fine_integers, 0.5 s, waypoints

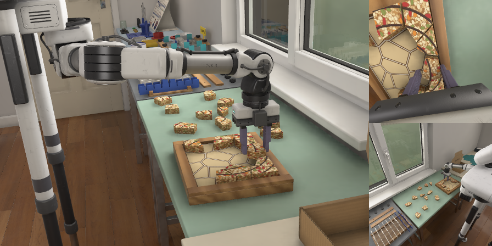R 680 -303 62, -2 0 -100, 100 -6 -2, 47. Base. Camera 320 -1262 542, 17 92 -37, 98 -21 -7
67958,-30329,6208,-22767,-21498,272,4749,0,0,0

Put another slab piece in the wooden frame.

67979,-30317,4732,-22852,-21400,269,6251,1,2,0
